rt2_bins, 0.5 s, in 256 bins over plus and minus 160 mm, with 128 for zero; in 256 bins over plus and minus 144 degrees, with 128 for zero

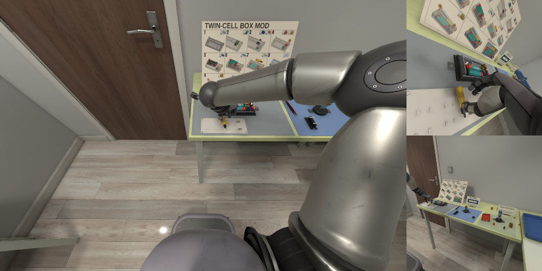R 510 -86 42, 2 -2 -100, 68 -74 3, 26, tips 13 20 105, 20 59 106, 5 59 106, -8 34 55. Base. Camera 123 0 456, 58 1 -82, 1 -100 0

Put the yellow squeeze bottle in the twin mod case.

0 124 128 128 128 128 102 175 128 128 128 128 128 128 128 128 128 128 128 128 128 128 128
